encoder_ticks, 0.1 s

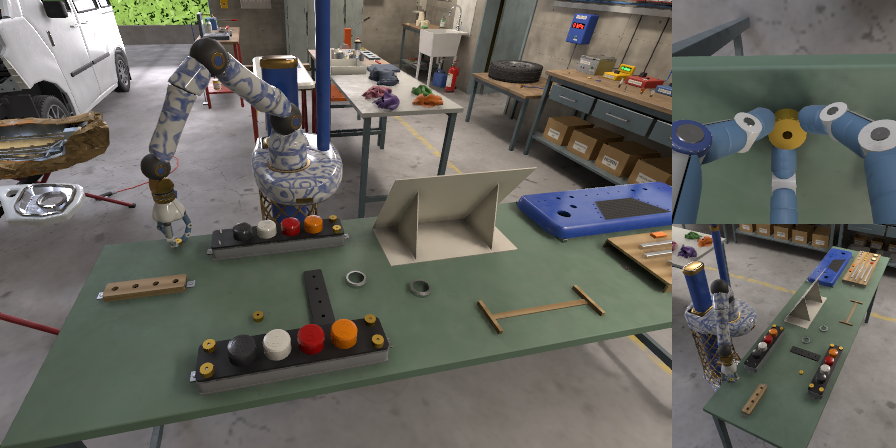R joints 52 42 -3 105 3 33 -117, 329 -377 17, 0 -1 -100, 50 87 -1, 18, tips 0 -15 146, 16 10 147, -15 9 146. Torso joints 585. Base. Camera 1300 -69 700, -81 16 -57, 19 98 1
2637,2531,2011,3237,2084,2420,720,18,0,-15,146,16,10,147,-15,9,146,585,0,0,2048

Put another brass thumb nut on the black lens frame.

2631,2491,2006,3241,2083,2455,722,4,0,-7,142,5,3,141,-6,3,141,585,0,0,2048
